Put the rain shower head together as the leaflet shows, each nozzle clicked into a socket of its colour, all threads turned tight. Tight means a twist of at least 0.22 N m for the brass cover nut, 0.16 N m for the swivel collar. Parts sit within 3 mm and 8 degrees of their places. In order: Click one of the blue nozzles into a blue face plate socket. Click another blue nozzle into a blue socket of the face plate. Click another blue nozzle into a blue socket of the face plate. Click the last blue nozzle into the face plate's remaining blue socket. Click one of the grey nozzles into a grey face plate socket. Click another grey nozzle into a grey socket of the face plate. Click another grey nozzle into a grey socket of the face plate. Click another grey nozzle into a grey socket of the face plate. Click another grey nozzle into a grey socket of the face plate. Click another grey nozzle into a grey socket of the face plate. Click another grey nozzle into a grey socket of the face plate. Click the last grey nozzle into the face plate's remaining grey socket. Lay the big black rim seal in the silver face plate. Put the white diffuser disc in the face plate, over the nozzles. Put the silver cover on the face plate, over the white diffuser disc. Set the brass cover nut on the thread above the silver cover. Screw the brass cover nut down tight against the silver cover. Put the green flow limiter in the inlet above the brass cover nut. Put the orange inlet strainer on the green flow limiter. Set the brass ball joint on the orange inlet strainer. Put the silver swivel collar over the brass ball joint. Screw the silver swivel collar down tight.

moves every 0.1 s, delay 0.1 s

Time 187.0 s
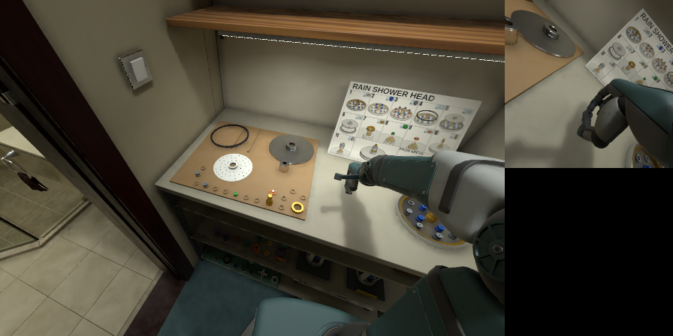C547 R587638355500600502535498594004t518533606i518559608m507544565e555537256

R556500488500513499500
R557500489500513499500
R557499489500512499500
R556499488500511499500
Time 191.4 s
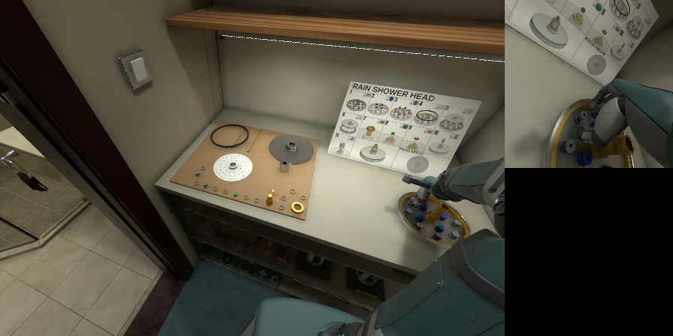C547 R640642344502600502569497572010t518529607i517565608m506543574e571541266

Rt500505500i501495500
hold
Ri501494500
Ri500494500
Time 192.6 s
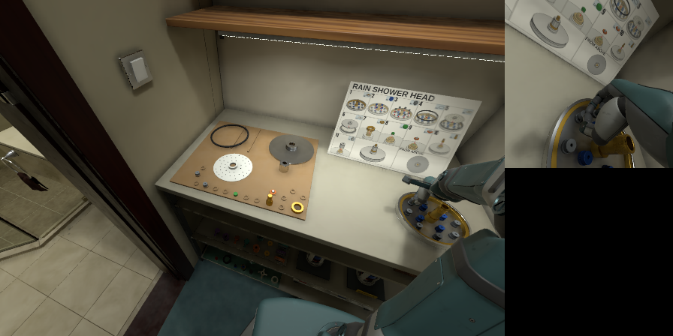C547 R640642344502600502569497572000t517539607i519552608m506543574e571541266

R500507499t500502498i500497498
R500510499t501504497i501495497m500500497
R500513498t501506496i501493496
R499515498i501493497m500500497
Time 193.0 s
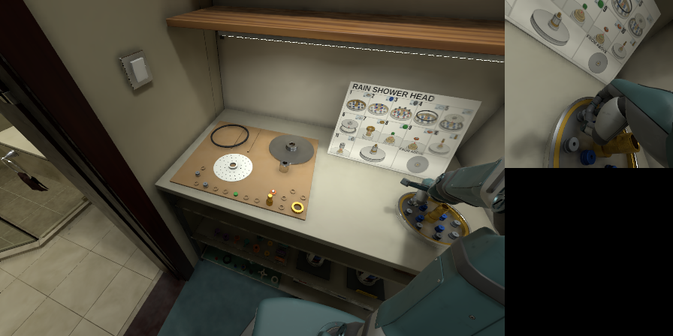C547 R640644344502600502569497572000t517540605i520551606m506543573e572542267

R499516498m500500497
R499516498m500500497
R499516498m500500497
Rm500500497
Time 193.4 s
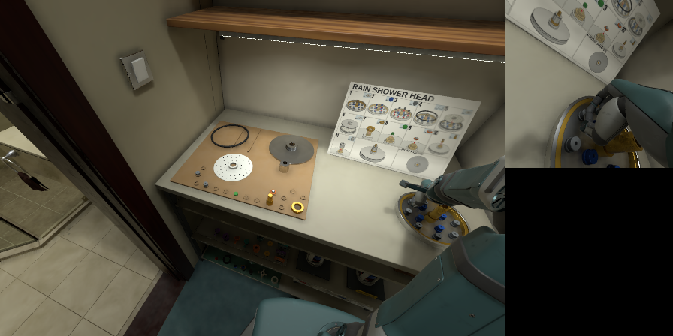C547 R640645344503600503569495572000t517540604i520551606m506543569e573542268

Rm500500497
R499515498
R499508498t501502500i500499500m500500501
R497500498t500493503i498509502m500500505
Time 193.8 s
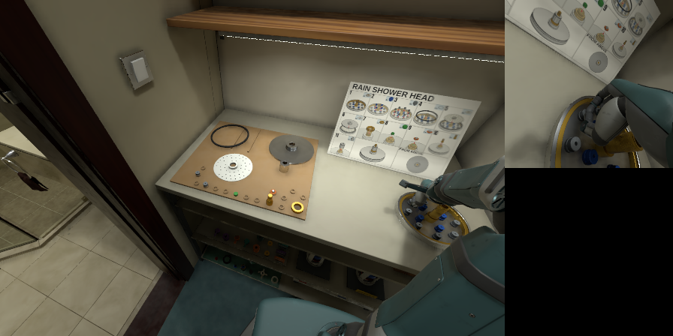C547 R640645344502600503569496572000t517540605i520551606m506543566e572542268

R485492500499497501500t500487502i498515502
R471486503500495500500t500487502i498516502
R458487505500492500500t500492500i499509500m500500502
R450494506500490500500m500500504
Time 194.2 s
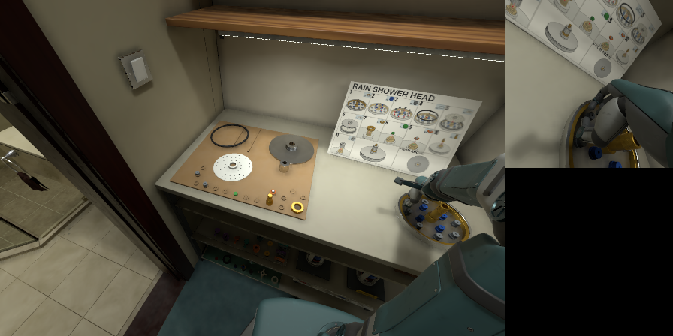C547 R631641344502600503565497576011t517528607i517566608m506543571e568540264

R447497507500489500500m500500503
R446498507500489501500
R445498508499488501500
R445498509500488501500
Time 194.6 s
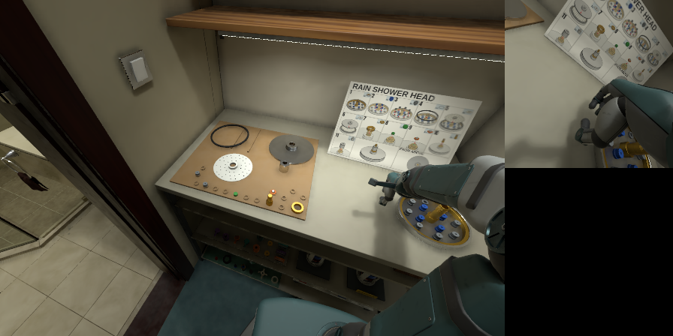C547 R609640346502600503552497585014t517527606i517567607m506543574e559538258

R445497509500487501500
R444497508500487501500
R444498508500487501500
R443498508500486501500
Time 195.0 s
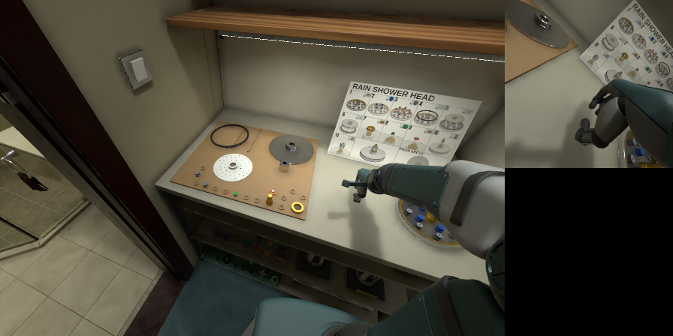C547 R587639349501600503535497594014t517527606i517567607m506543574e554537253

R443497509500486501500
R443498508500486501500
R443498508500486501500
R442498508500485501500
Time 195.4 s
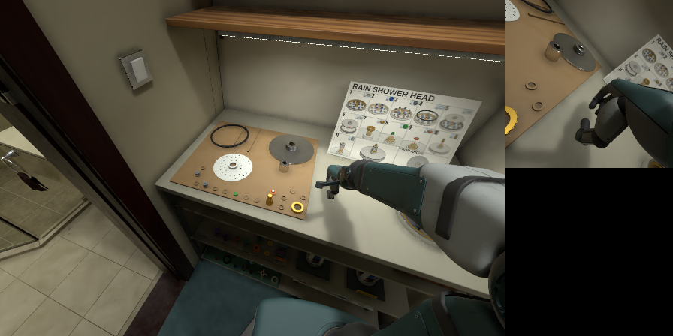C547 R564638352501600503515497599014t517527606i517567607m506543574e552536250

R442497508500485501500
R442497508500486501500
R442498507500486501500
R442498507500486501500
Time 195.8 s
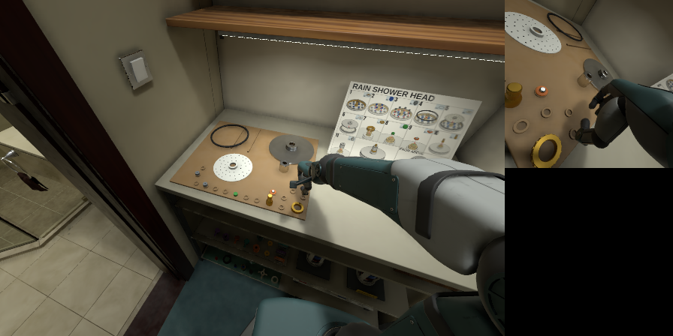C547 R541636355500600502494498600014t517527606i517567607m506543574e551536251

R442497507500487501500
R442498506500487501500
R442498506500488501500
R442498507500488501500
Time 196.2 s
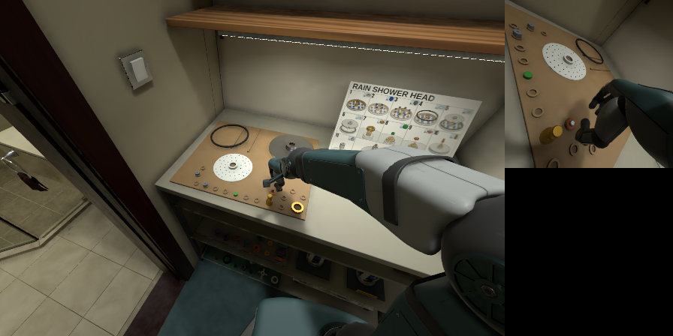C547 R518636358500600502474498597014t517527606i517567607m506543574e548537257

R443498507500489501500
R443498506500489501500
R443498505500489501500
R443498505500490500500
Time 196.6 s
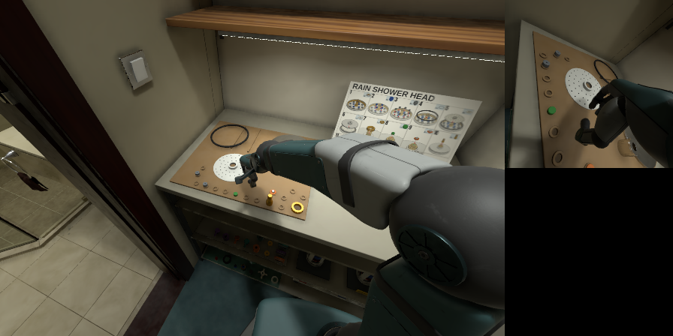C547 R495635361500600502459498591014t517527606i517567607m506543574e543539264

R443498506500491501500
R444499506500491501500
R449499505500492501500
R456499504500494501500
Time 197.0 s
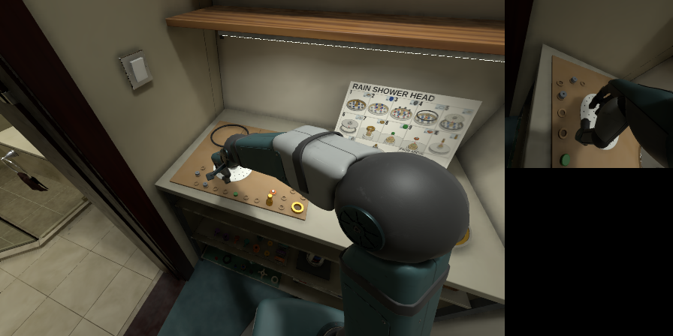C547 R472634364500600501447499585014t517527606i517567607m506543574e534543273

R470502502500496501500
R483505501501497500500
R492504500
hold
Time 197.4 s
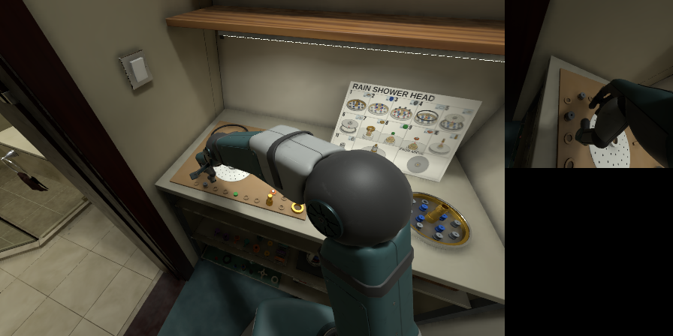C547 R461635365499600502442498581014t517527606i517567607m506543574e528546277

hold
hold
hold
hold
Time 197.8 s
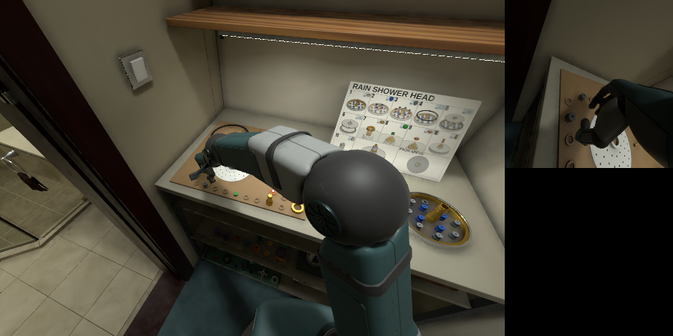C547 R461635365499600502442498581014t517527606i517567607m506543574e528546278

hold
hold
hold
R497505498500500500500
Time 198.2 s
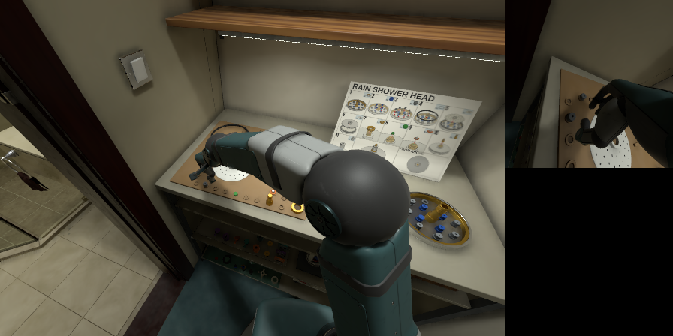C547 R461635365499600502442498581014t517527606i517567607m506543574e528546278

R494511496500499500500
R493517495
R494520495499499500500
R496519497
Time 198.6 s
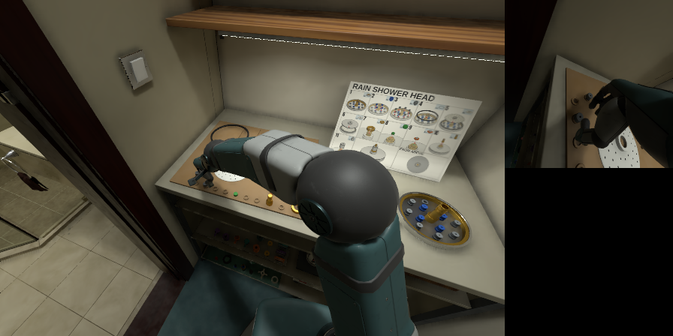C547 R458641363499600501441498580014t517527606i517567607m506543574e526547279

R499514499
R500507500
hold
hold
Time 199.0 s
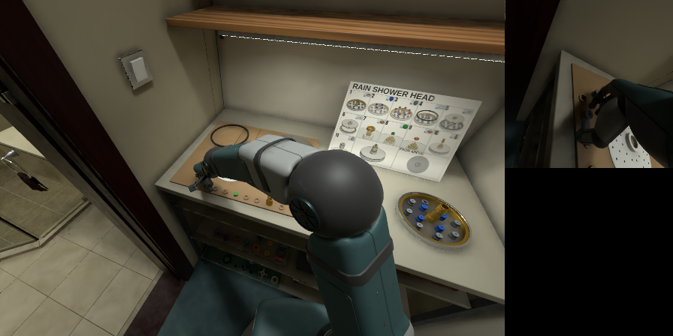C547 R458646363499600501440499580014t517527606i517567607m506543574e524549281

hold
Rt500505500i500496501
hold
Ri500495500
